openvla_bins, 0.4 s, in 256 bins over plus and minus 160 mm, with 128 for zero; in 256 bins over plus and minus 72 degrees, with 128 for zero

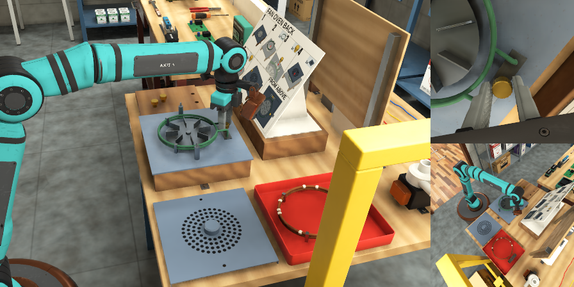R 30 -61 1276, -3 81 59, 48 -50 72, 28. Camera 1649, 3 -81 -59

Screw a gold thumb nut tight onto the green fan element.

128 128 128 130 59 78 66
